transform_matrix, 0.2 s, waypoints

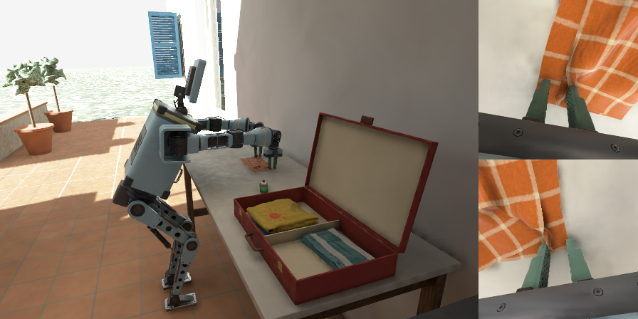R 666 -54 818, -6 -1 -100, 100 1 -6, 24. L 671 204 819, -6 0 -100, -100 0 6, 24. Base. Camera -104 -1738 1480, 30 90 -31, 95 -32 -3
right matrix: -0.011 0.998 -0.062 0.666 1.000 0.010 -0.013 -0.054 -0.012 -0.062 -0.998 0.818; gripper: 0.024
left matrix: -0.001 -0.998 -0.061 0.671 -1.000 0.001 -0.003 0.204 0.003 0.061 -0.998 0.819; gripper: 0.024
base: 0.000 0.000 0.000

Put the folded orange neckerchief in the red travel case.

right matrix: -0.011 0.999 -0.046 0.667 1.000 0.010 -0.021 -0.053 -0.020 -0.047 -0.999 0.824; gripper: 0.027
left matrix: -0.001 -0.999 -0.050 0.671 -1.000 0.001 0.001 0.204 -0.001 0.050 -0.999 0.825; gripper: 0.027
